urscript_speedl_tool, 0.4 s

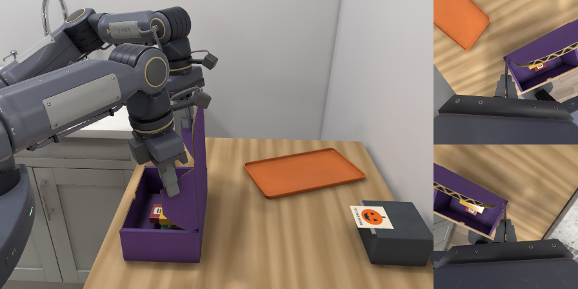R -79 398 565, 15 99 7, 49 -2 -87, 2. L -66 399 829, 14 99 -8, -57 2 -82, 2. Base. Camera 596, 0 48 88, 100 0 0

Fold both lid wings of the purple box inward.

speedl(in_tool([-0.004, -0.038, 0.003, -0.12, 0.08, 0.70]), a=5) # right
rq_move(255) # right
speedl(in_tool([-0.006, 0.038, 0.003, 0.13, 0.09, -0.70]), a=5) # left
rq_move(254) # left
set_base([0.000, 0.000, 0.000])
